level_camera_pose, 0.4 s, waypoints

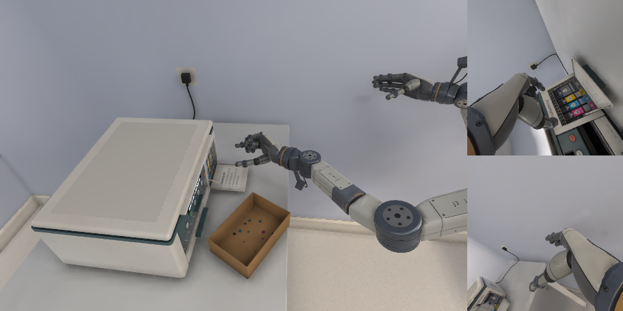R 457 461 832, -98 19 5, 4 -2 100, 96, tips 15 -12 123, 21 106 124, 4 106 125, -13 107 122, -28 104 102. L -20 568 661, -99 14 0, 0 1 -100, 47, tips 15 -4 125, 15 -89 126, 6 -44 75, -10 -40 66, -21 -39 59. Camera 1448, -4 65 76, 100 7 0
R614615458402519505504498600096t500500500i500500500m500500500r500500500l500500500 L495642415401514500500501400047t500500500i500500500m500500500r500500500l500500500

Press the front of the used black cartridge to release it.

R614631458 L495642415401513500501501400047i501499500
